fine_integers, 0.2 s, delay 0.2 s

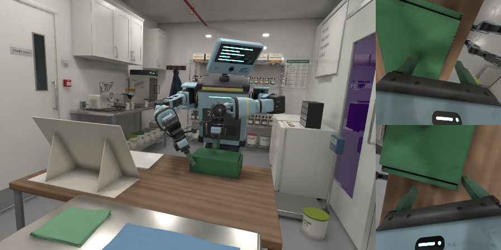R 580 -75 912, -19 47 -86, 92 39 1, 110. L 487 33 959, -2 0 -100, -100 1 2, 88. Base. Camera 1658 198 1280, -95 -26 -17, -27 96 4
57964,-7482,91176,-14720,-22331,-4047,10951,48720,3254,95900,21963,-22258,-277,8811,0,0,0

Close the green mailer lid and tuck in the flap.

57943,-7485,91204,-14721,-22330,-4055,11000,48550,3273,94621,21832,-22113,-625,8785,10,9,1
